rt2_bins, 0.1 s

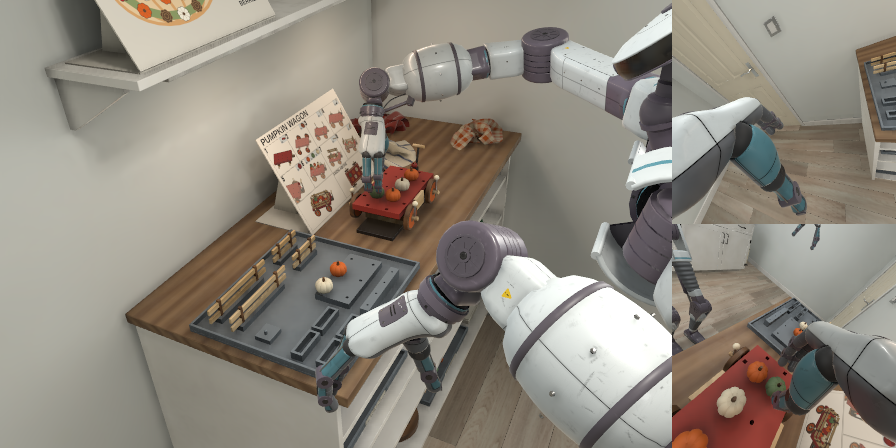R 763 -217 138, -2 -1 -100, -25 97 0, 47, tips 21 25 153, 34 91 155, 9 92 155. L 379 538 269, 1 0 -100, -83 -56 -1, 119, tips 21 14 152, 30 -130 154, 6 -130 154. Base. Camera 119 1052 897, 44 -72 -53, -87 -49 -6

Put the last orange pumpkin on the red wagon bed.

0 125 133 131 128 128 115 148 128 128 128 128 128 128 128 128 128 128 128 128 128 128 128 0 128 128 128 128 128 128 128 128 128 128 128 128
